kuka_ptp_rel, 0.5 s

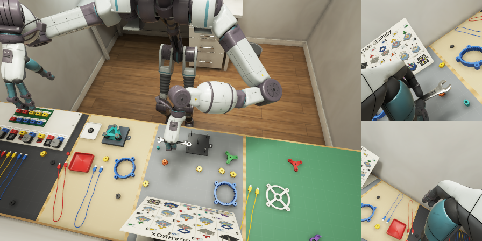R joints 90 66 -35 120 -109 99 -139, 630 -353 470, 0 0 -100, 100 0 0, 119, tips 21 -14 152, 30 130 154, 6 130 155. L joints 66 45 -56 129 30 -93 64, 610 119 141, -1 0 -100, -100 0 1, 0, tips 24 -43 133, 27 -70 135, 8 -54 87. Torso joints 486. Base. Camera 979 264 984, -50 -13 -85, -18 98 -4

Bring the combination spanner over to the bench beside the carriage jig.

R: PTP_REL {A1 0.09, A2 -0.13, A3 -0.06, A4 0.02, A5 -0.07, A6 0.12, A7 0.07}
L: PTP_REL {A1 -0.04, A2 0.10, A3 0.05, A4 0.00, A5 0.05, A6 0.12, A7 -0.02}
L: GRIP(0.2)
SET_base({forward -21.5, left -43.8, turn_left 0.12})
